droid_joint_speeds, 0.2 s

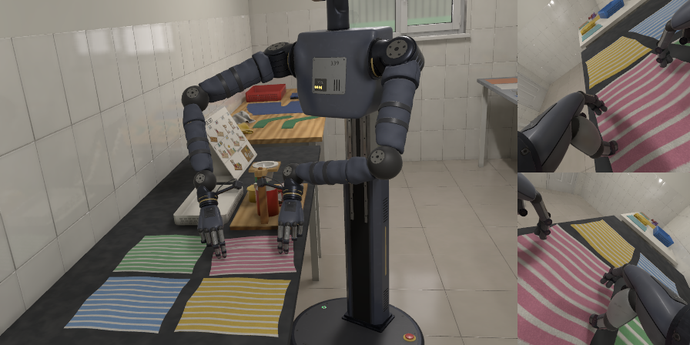R joints 70 38 -125 80 16 -2 72, 524 -160 25, -1 11 -99, 73 68 7, 61, tips 15 8 125, 23 85 126, 6 85 126, -10 40 66, -21 39 60. L joints 38 10 -96 91 1 -97 124, 405 -5 26, 10 -5 -99, -85 -52 -6, 59, tips 15 -10 124, 23 -84 126, 6 -84 125, -10 -40 66, -22 -39 60. Torso joints 844. Base. Camera 1483 842 706, -72 -62 -31, -63 77 -8

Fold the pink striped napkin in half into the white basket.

[-0.08, -0.02, 0.05, -0.08, -0.02, 0.04, -0.02, 0.39, 0.000, -0.002, -0.005, 0.000, 0.000, 0.000, 0.000, -0.004, 0.000, 0.000, 0.000, 0.000, -0.003, 0.000, -0.007, -0.03, -0.03, -0.01, -0.11, -0.03, 0.07, 0.01, 0.37, 0.000, 0.000, 0.000, 0.000, 0.000, 0.000, 0.000, 0.000, 0.000, 0.000, 0.000, 0.000, 0.000, 0.000, 0.000, 0.000, 0.000, 0.000, 0.00]
